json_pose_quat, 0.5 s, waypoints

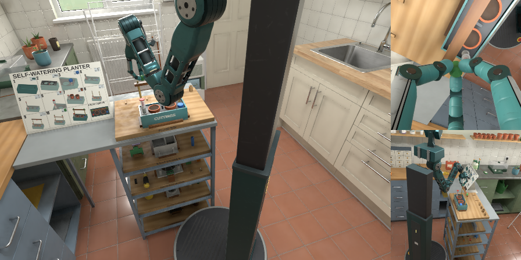R 445 -151 260, 2 -9 -100, -66 75 -8, 12, tips 0 -13 152, 12 7 152, -13 8 151. Base. Camera -188 588 661, 36 -71 -61, -90 -43 -4
{"arm": {"position": [0.445, -0.151, 0.260], "rotation": [0.005, 0.354, -0.934, 0.044], "gripper": 0.012, "thumb": [0.000, -0.013, 0.152], "index": [0.012, 0.007, 0.152], "middle": [-0.013, 0.008, 0.151]}, "base": [0.000, 0.000, 0.000]}

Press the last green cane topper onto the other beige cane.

{"arm": {"position": [0.475, -0.145, 0.261], "rotation": [-0.002, 0.417, -0.909, 0.001], "gripper": 0.001, "thumb": [0.000, 0.005, 0.141], "index": [-0.012, -0.007, 0.135], "middle": [0.009, -0.005, 0.136]}}
